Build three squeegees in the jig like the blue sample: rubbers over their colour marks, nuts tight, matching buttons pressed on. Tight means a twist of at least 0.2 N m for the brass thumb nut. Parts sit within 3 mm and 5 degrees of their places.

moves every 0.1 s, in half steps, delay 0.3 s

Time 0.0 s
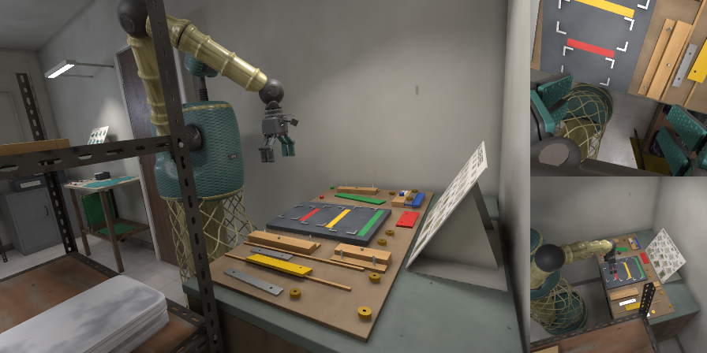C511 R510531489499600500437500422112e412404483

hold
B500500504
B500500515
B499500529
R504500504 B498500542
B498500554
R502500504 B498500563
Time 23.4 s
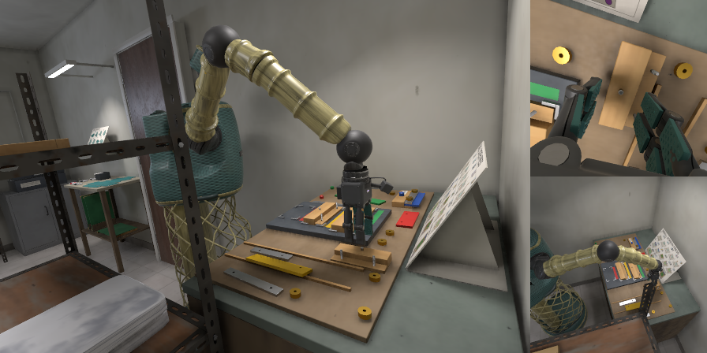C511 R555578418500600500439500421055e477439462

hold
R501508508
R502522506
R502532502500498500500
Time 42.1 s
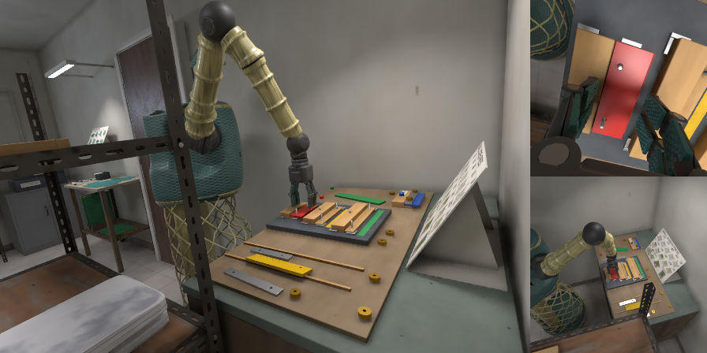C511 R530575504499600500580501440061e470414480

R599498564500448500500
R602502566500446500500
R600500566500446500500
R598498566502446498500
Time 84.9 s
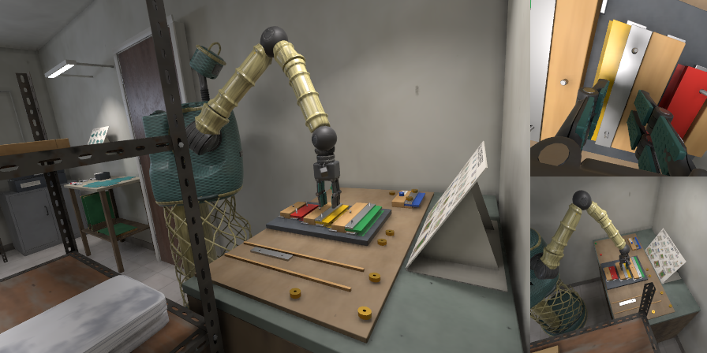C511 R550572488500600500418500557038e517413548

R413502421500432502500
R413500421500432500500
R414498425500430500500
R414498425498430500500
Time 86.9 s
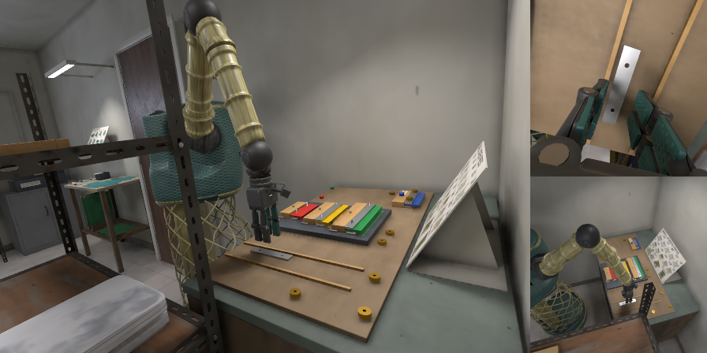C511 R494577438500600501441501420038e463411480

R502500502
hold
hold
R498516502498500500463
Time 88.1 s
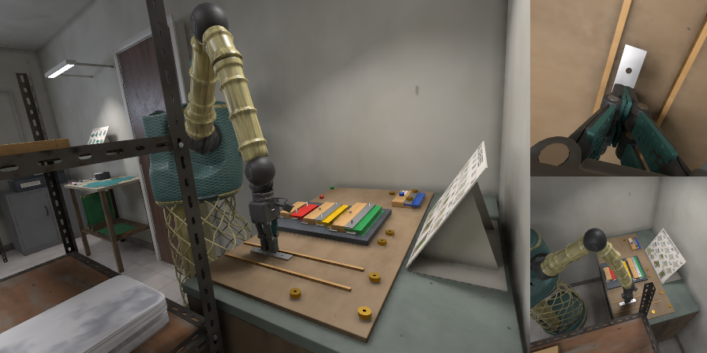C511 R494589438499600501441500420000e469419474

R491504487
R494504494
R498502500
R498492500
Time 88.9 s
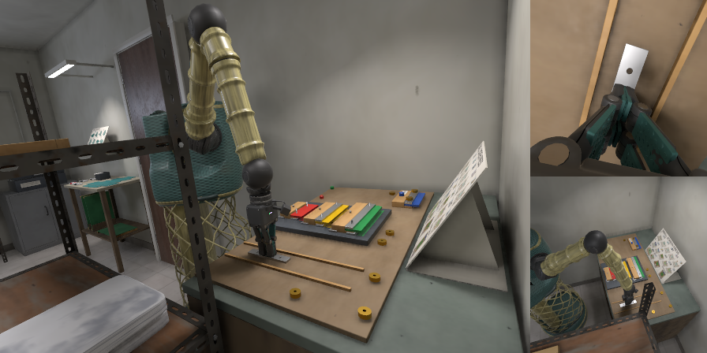C511 R492588435500600500441500420000e466419473

hold
R500482502500500500540
R500462504500500500540
R502456506500500500540
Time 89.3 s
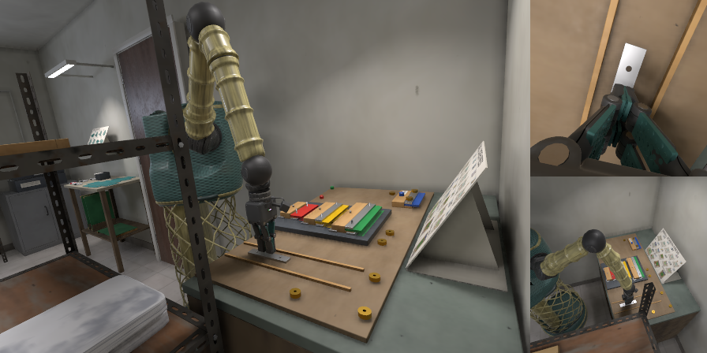C511 R492587435500600500441500420000e466418474

R502464506500500500522
R502480502
hold
hold
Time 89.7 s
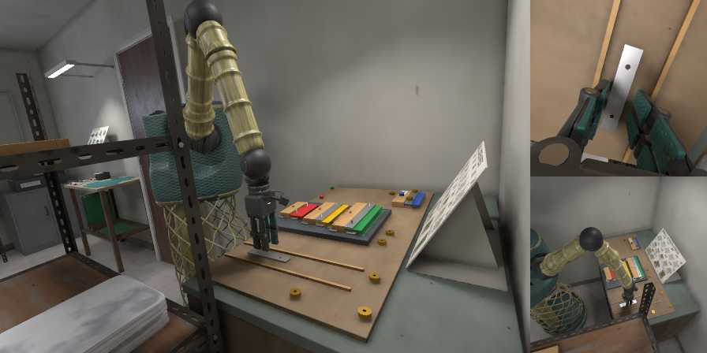C511 R492580436500600500441500420043e463412478

R500498500
R500500502500500500490
R500514500
R500530498
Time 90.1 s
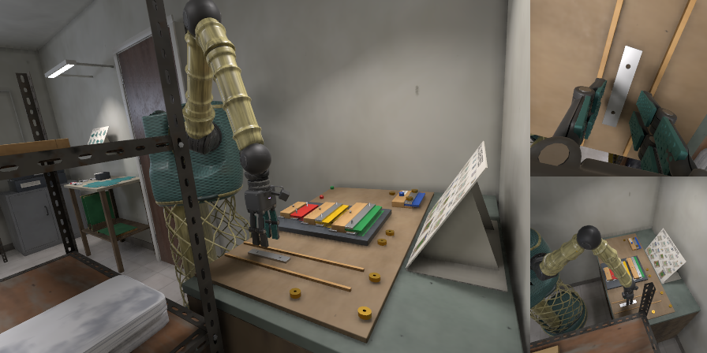C511 R492579435500600501441500420044e463412479

R500540498
R500542500
R498534502
R498522502
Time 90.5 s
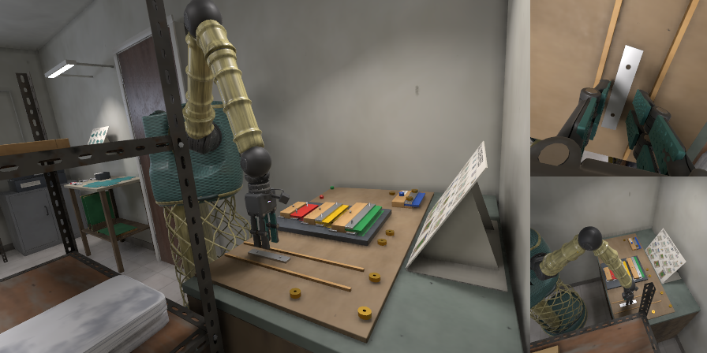C511 R492583435500600501440500420034e465416475

R500510502
hold
hold
hold
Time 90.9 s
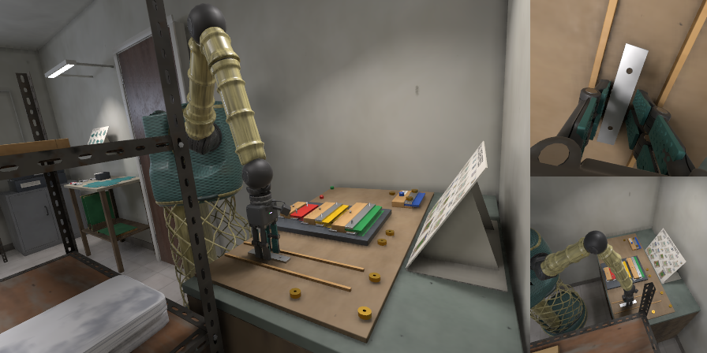C511 R492590435500600501441500420034e467420472

hold
R500500500500500500467
hold
hold
hold
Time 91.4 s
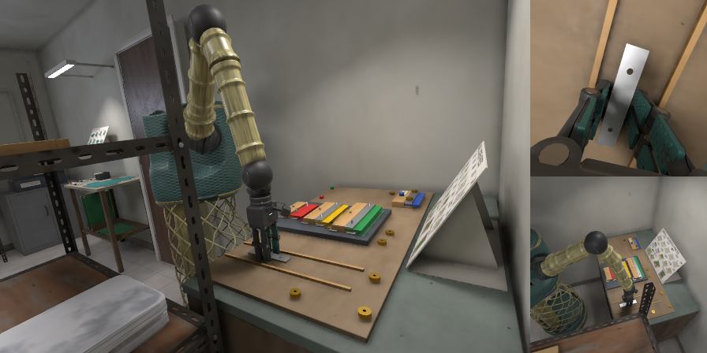C511 R492590435500600501441500420034e467420472

hold
R500498502
R500494502
R500476502
R500452502
R500422506498496500500
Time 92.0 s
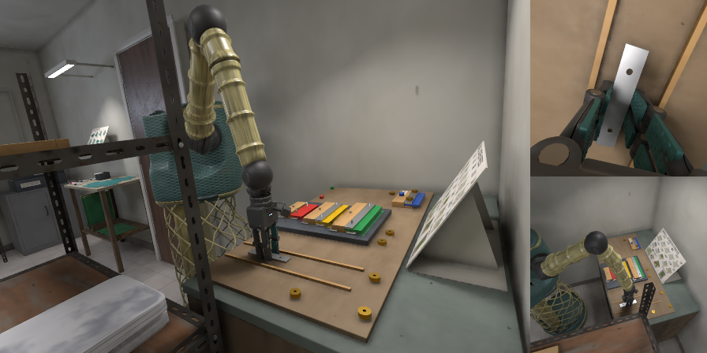C511 R492590435500600501441500420026e467420472

R505404516500490502500
R522412546500472502500
R536436579500452500500
R548466602500438500500
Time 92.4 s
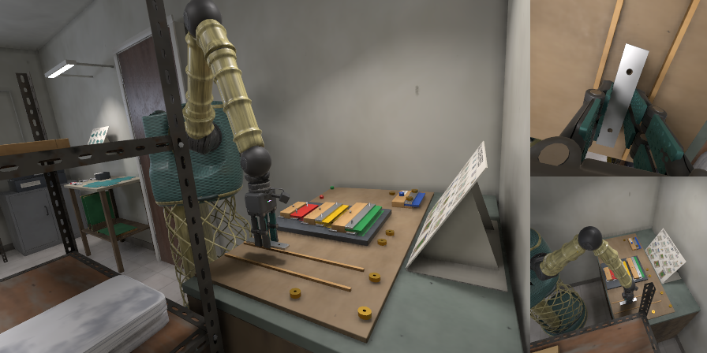C511 R494572437499600500446500416026e462409481

R553488612500430500500
R555498616502428500500
R555500616502428500500
R555500616502428498500
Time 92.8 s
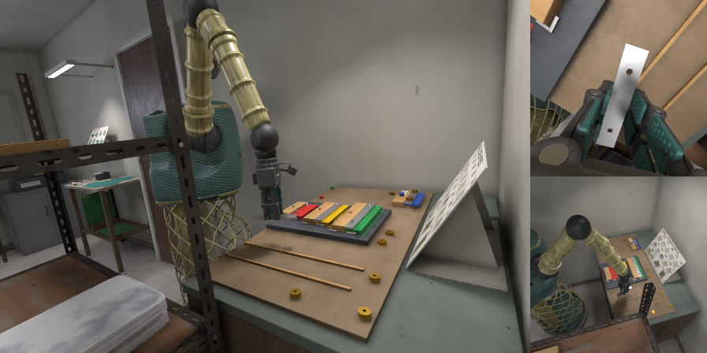C511 R503566457499600499484499401026e462401493

R555500616502428498500
R555500616502428500500
R555502614502428500500
R548514602502436498500
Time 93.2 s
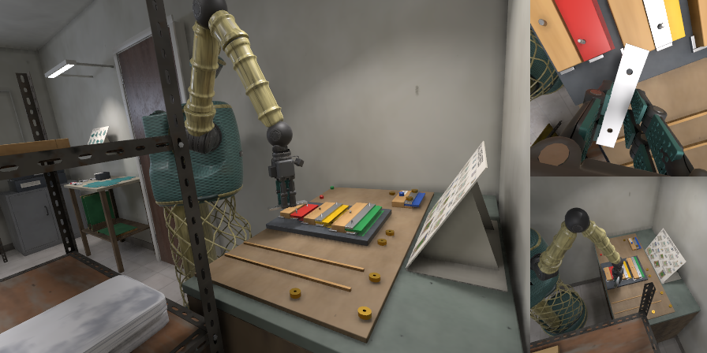C511 R515566482499600500538500408026e469398501

R541526583502448498500
R526536550502468498500
R512538521502488500500
R502524506
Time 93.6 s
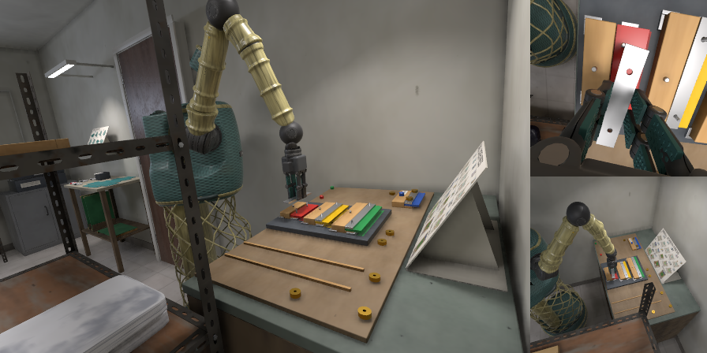C511 R526569503499600499577500436026e480400507

R500508500
hold
hold
R500502500
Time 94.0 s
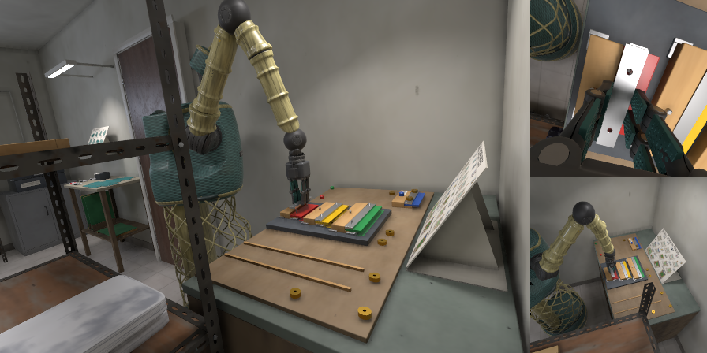C511 R528574506499600500580501440026e486403507

R500506500
R502506500
R502504500
R500504500
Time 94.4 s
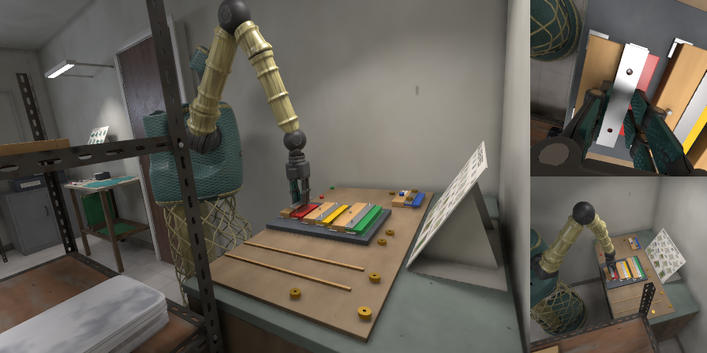C511 R528575506500600500580501440026e487404507

R498506502
R498508502
R500508500
R500508500
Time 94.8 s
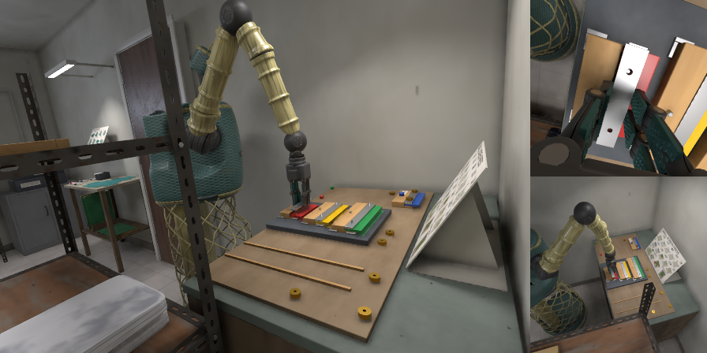C511 R528577506500600500580501440026e488405507

R500508500
R500506502
hold
hold
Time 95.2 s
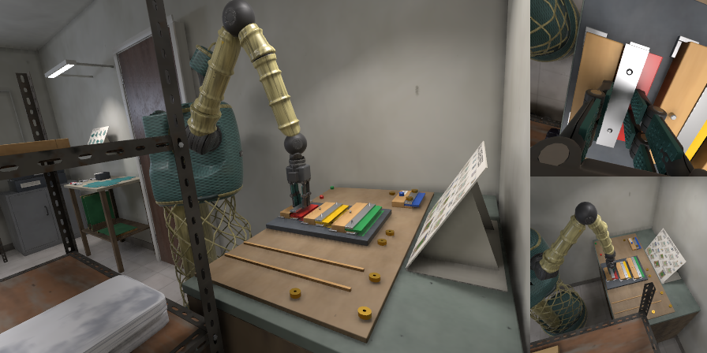C511 R528578506500600500580501440026e490406507

hold
hold
R500500500500500500511
hold
hold
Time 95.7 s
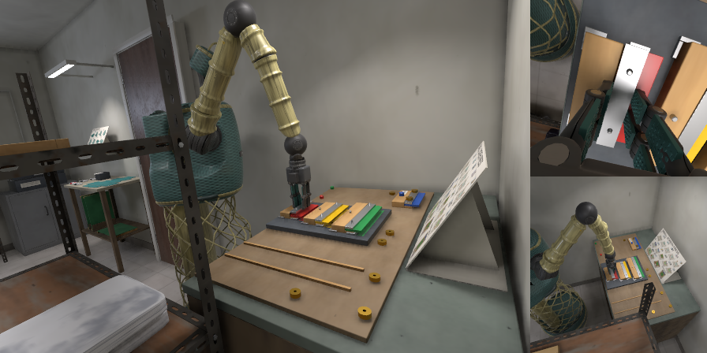C511 R528579506500600500580501440026e491406507

hold
R500496500
R500478500
R502458498500502500500
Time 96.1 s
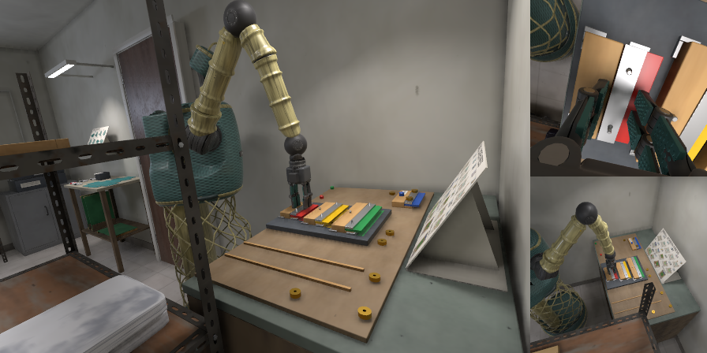C511 R528579506500600500580501440037e491406507

R519446482500516500500
R543446460500532500500
R567466438500550500500
R584488425500562500500
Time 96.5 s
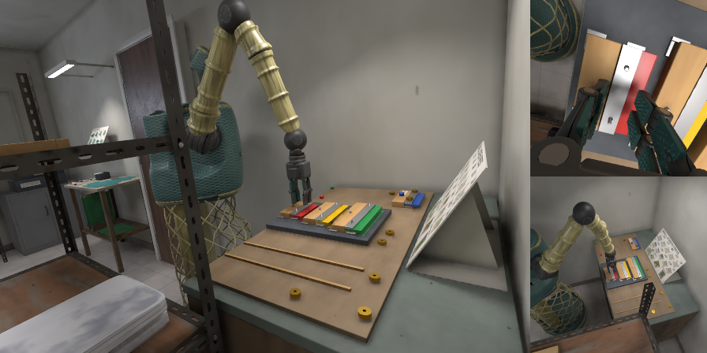C511 R529571504500600500577500436038e483402506

R590500419500566500500
R590500419500566500500
R590498419498566500500
R590500419498568500500
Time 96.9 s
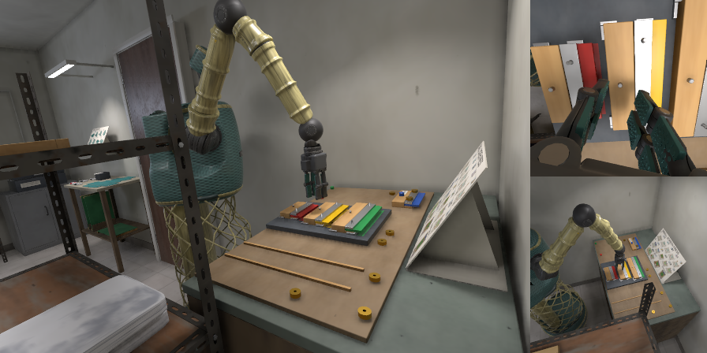C511 R546567488500600501542501409038e486405503

R590500419498568500500
R590500417498566498500
R590500417498566498500
R586504421498564498500
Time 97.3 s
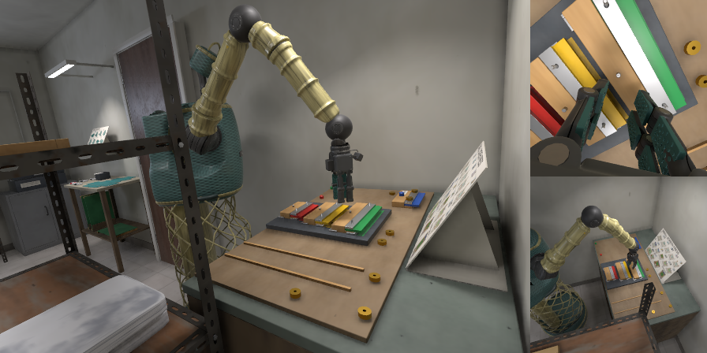C511 R568567467499600501486500401038e499415503

R571524436498554500500
R553546456498538500500
R526552476498520498500
R505542492
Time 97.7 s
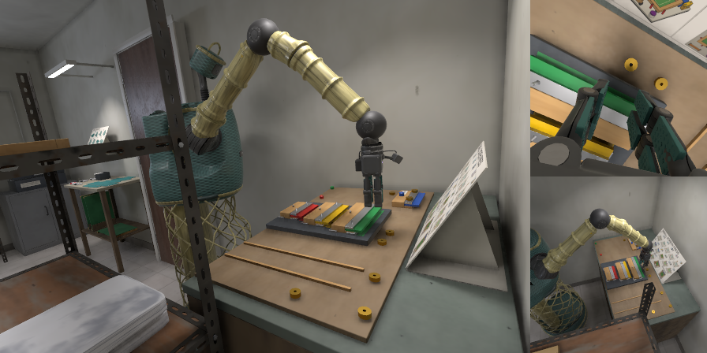C511 R584569452498600501448500415038e513428503

R498522500
R498504504500500498500
hold
hold
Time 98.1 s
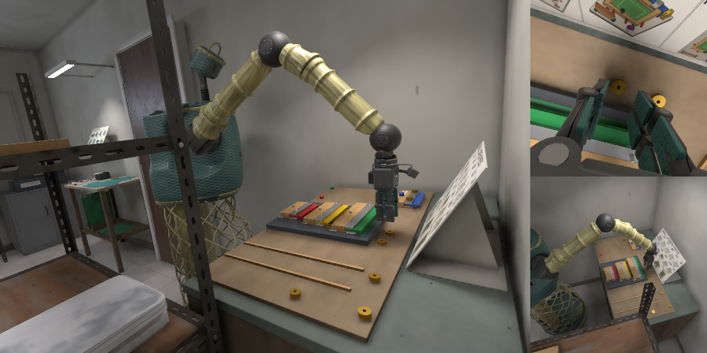C511 R587578449499600500440500420038e518436501

R500500500
hold
R502506500500500500497
R504520500500500500497
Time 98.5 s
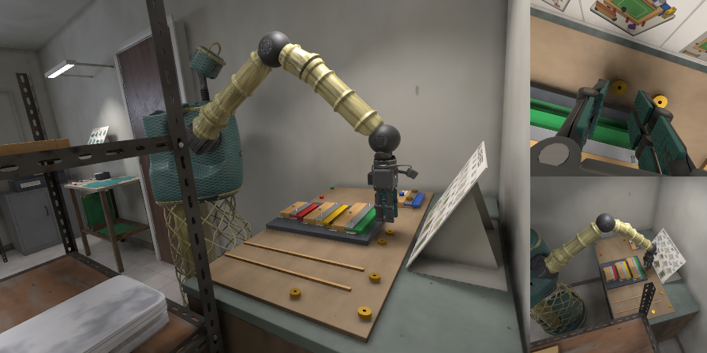C511 R587578449499600501440500420038e518436501

R506536498
R504544498
R502540500
R500532500
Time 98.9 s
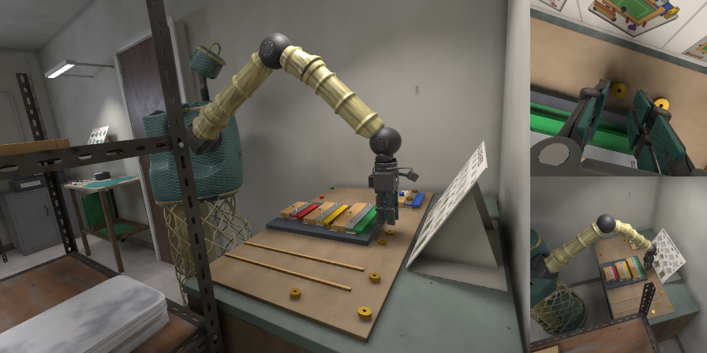C511 R588582449499600501440500420035e519440500

R500518500
R498508502
hold
hold
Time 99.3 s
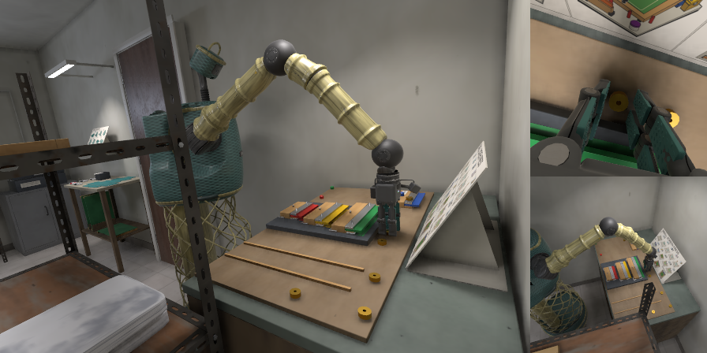C511 R588589448499600501440500420035e522445498

hold
hold
R500498500498500500466
hold
R500498502500500500500
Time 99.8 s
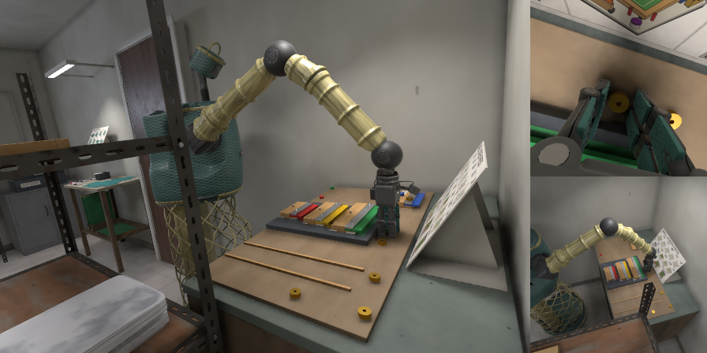C511 R588590448499600501440500420035e522445498

hold
hold
hold
R500496502
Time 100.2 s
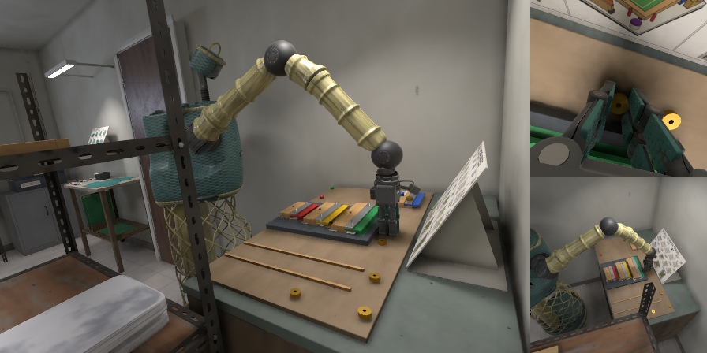C511 R588590448499600500440500420021e522445499

R500480500
R498458500
R498430502
R496410502500492500500
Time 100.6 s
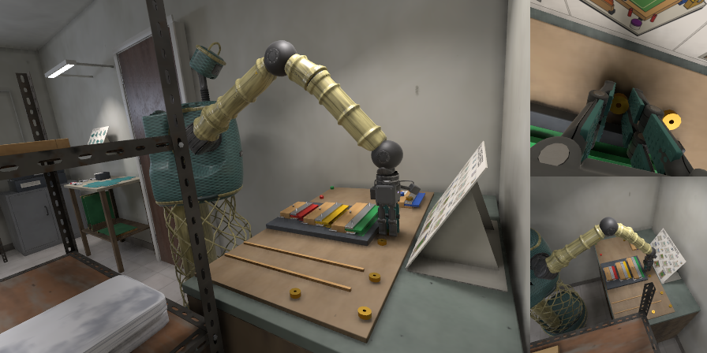C511 R588588448499600500440500420021e521443499

R482412505500466502500
R468428507500440502500
R460460505500422500500
R456488505500414500500
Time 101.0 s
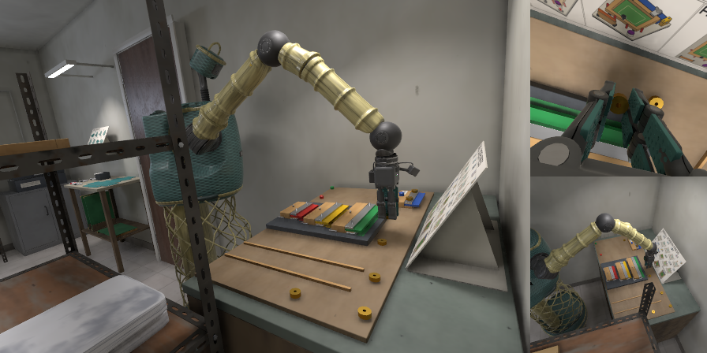C511 R587571449499600500449500414021e514432500

R456500507500412500500
R456500507500410500500
R457498509500410500500
R454498508500412502500
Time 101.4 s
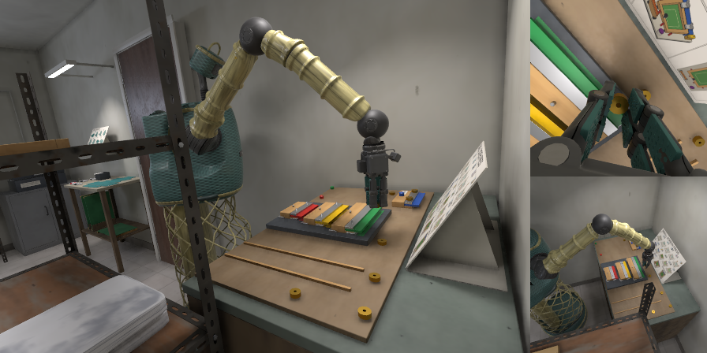C511 R577566450500600500510500401021e500425491

R456498507500412502500
R456502505500412500500
R462514507502422500500
R468528507502438500500
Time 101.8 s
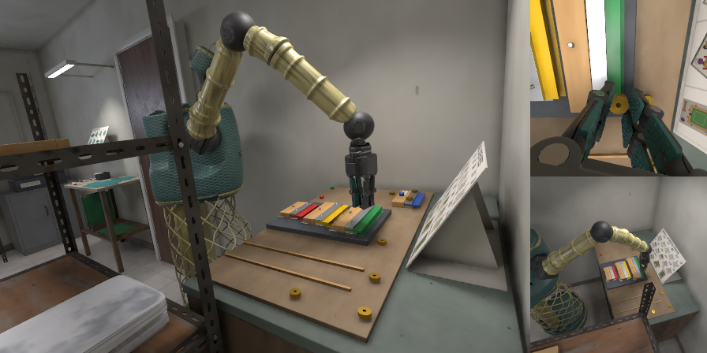C511 R568566451500600500571500430021e486424480

R482536503500464500500
R494534502500486500500
R500518502
R498504502
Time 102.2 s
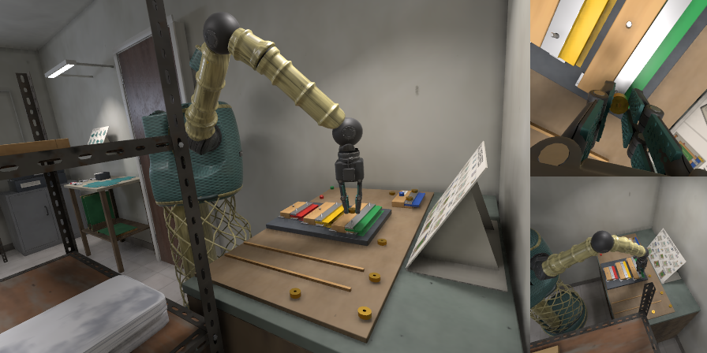C511 R561571452500600501595500469021e478428471

hold
hold
hold
hold
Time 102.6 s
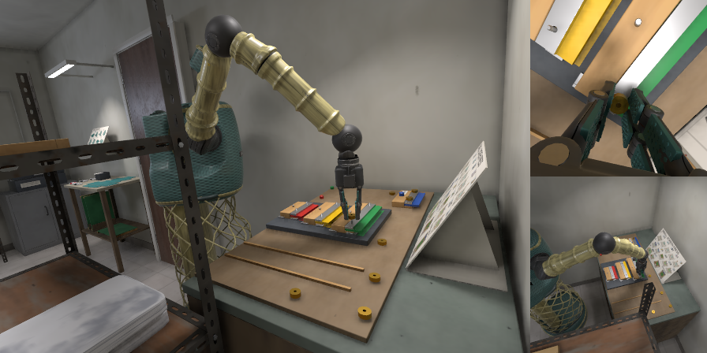C511 R561574453500600501596500470021e479430470

R500500500
R500502498
R500504498
R500504500
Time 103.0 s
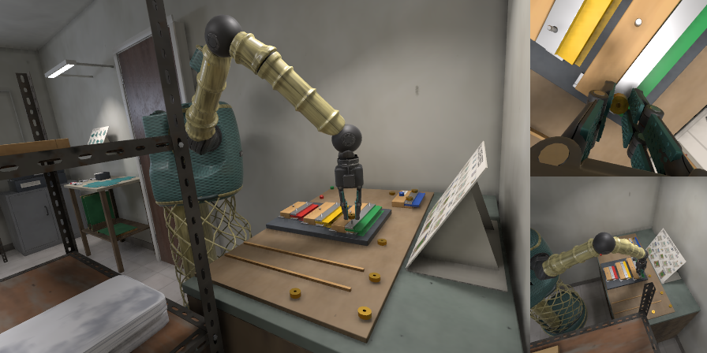C511 R561574452500600501595500470021e479430470

R498504502
R498504502
R500504502
R500506502
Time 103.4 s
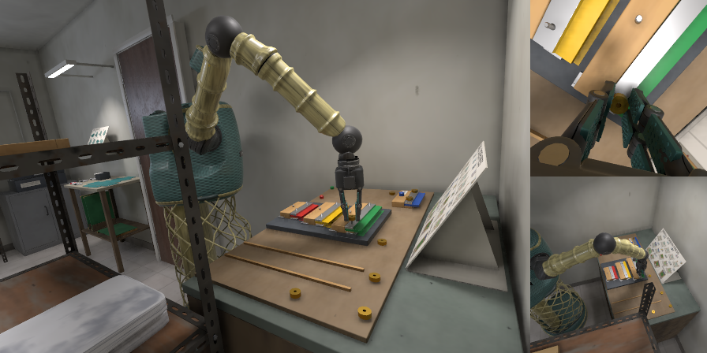C511 R561575452500600501595500470021e479430469

R500508502
R500508502
R500504500
R500498502
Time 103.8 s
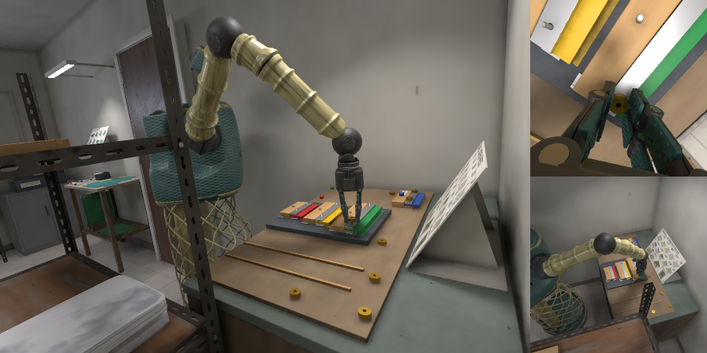C511 R561577452500600501595500470021e480431469

hold
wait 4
R500498500500506500500
R500498500500544500500
R500498500498586500500
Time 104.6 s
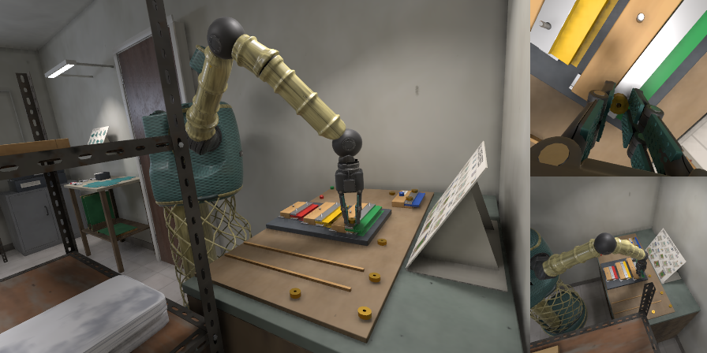C511 R561578452500600501595500470021e480431469

R500498500498606502500
R502498500500610502500
R500498498500610502500
R500498498498608502500
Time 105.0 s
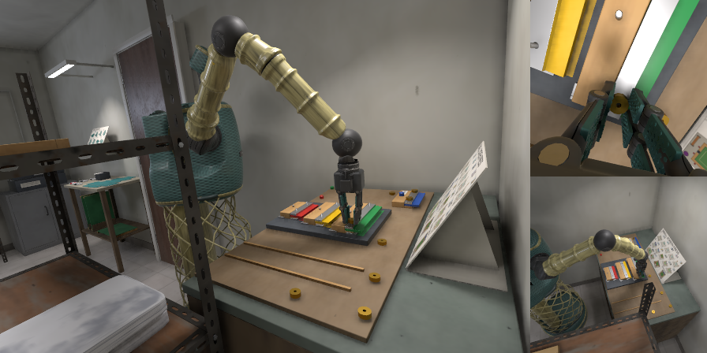C511 R561578452500600501574500433021e488427478

R500498500498608502500
R500498498498608502500
R500498498498608500500
R498498498498610500500
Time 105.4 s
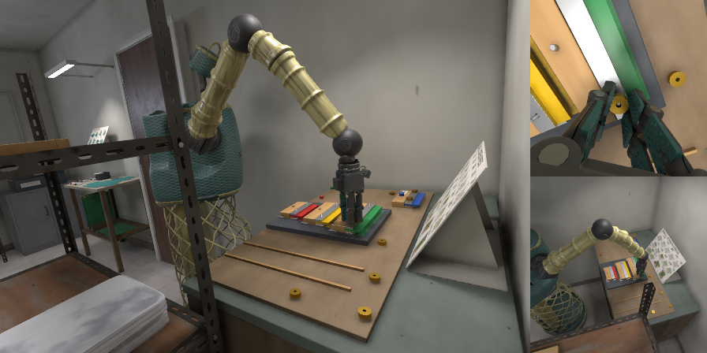C511 R561578452499600501499501400021e499424491

R498498498500610502500
R498498498500608502500
R498498498498608502500
R498498498498608502500
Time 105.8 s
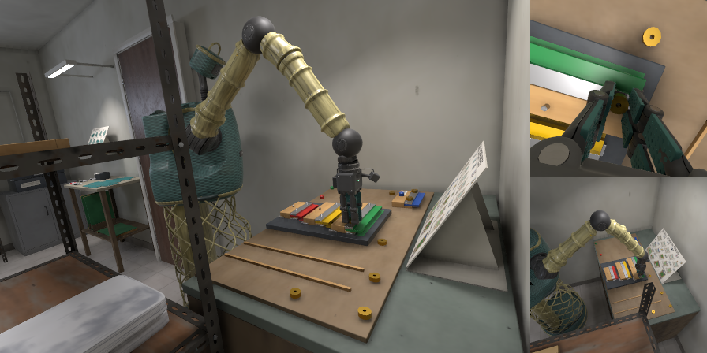C511 R561578452500600501425501433021e509424504

R496498498498608502500
R496498498498610502500
R496498498498610502500
R496498498498608502500
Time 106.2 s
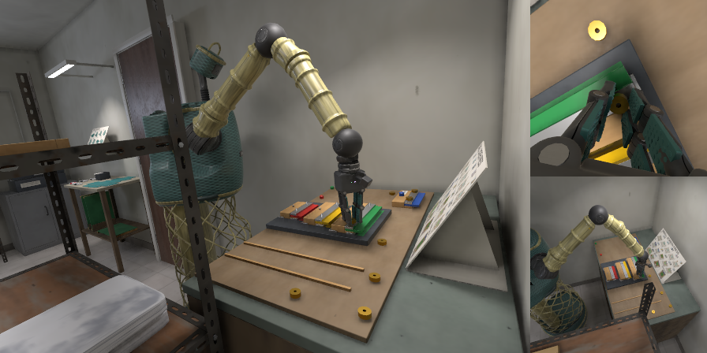C511 R561578452500600502400500510021e520427517

R496498500500608502500
R496498500500608502500
R496498500498608502500
R496498500498610504500
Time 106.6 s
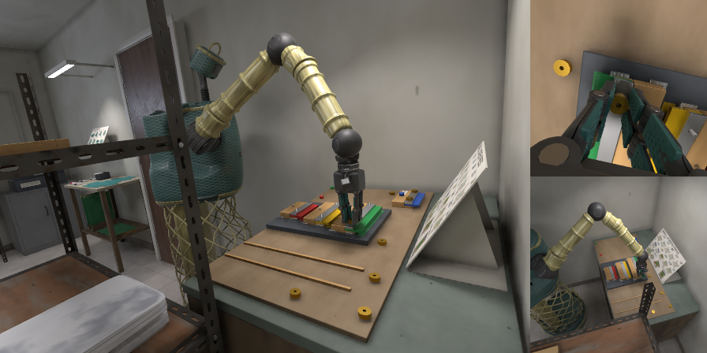C511 R561578452501600501440499580021e529433530

R496498500500610502500e541552557
R498498500500608502500
R498498500500608502500
R498498500500602502500
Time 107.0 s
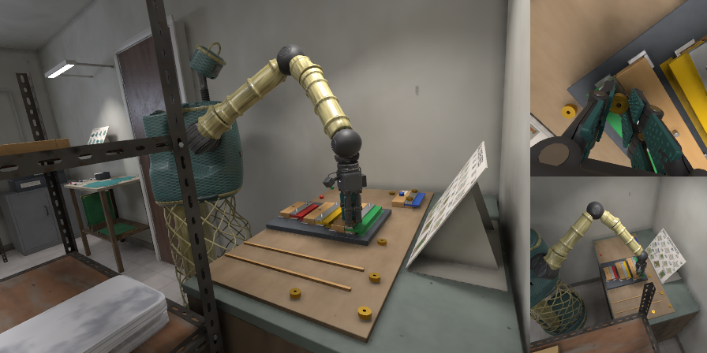C511 R561578452500600501520499598021e538443542

R498498500498564502500
hold
hold
R498498500500500500500
